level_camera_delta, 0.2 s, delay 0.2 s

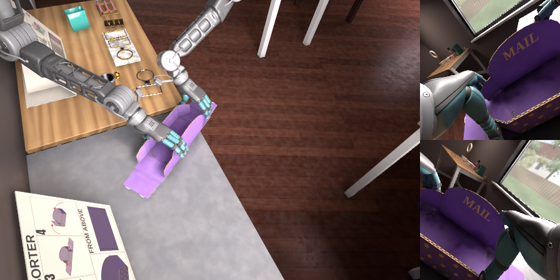R -99 782 523, 18 98 -8, 89 -20 -42, 96, tips 15 -36 106, 21 130 107, 4 130 108, -13 131 105. L -4 805 709, 7 100 -5, -89 9 45, 96, tips 13 25 114, 21 -107 122, 4 -95 126, -13 -103 122. Base. Camera 1607, 6 81 58, 100 -7 0

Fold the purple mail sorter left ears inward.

R498504501500500500500t501501500i501499500m500500500r500500500 L497498495501500503500t502495502i500505501m500504500r500501500
